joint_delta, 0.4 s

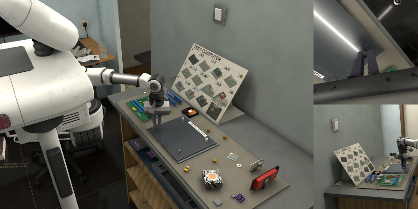R joints -82 93 85 130 84 91 72, 589 104 51, 0 -1 -100, -86 50 0, 10. Torso joints 596. Base. Camera 84 -765 827, 42 72 -55, 86 -50 0

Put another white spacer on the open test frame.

R498499503500503499502497 B500500500
